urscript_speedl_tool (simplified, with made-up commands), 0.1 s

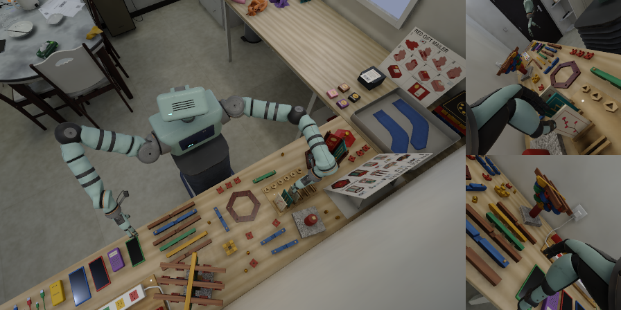R -515 1098 188, 0 100 0, 50 0 -86, 81, tips 13 -10 103, 18 89 104, 3 90 105. L 264 1087 357, 0 100 0, 85 0 53, 20, tips 13 -24 104, 17 -56 105, 4 -56 105. Base. Camera 2052, -4 90 44, 100 4 0

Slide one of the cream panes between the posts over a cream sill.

right: speedl(in_tool([0.000, 0.000, 0.000, 0.00, 0.00, 0.00]), a=5)
right: rq_move(0)
right: set_thumb([0.000, 0.000, 0.000])
right: set_index([0.000, 0.000, 0.000])
right: set_middle([0.000, 0.000, 0.000])
left: speedl(in_tool([0.000, 0.000, 0.000, 0.03, 0.00, 0.03]), a=5)
left: rq_move(194)
left: set_thumb([0.000, 0.000, 0.000])
left: set_index([0.000, 0.000, 0.000])
left: set_middle([0.000, 0.000, 0.000])
set_base([0.000, 0.000, 0.00])
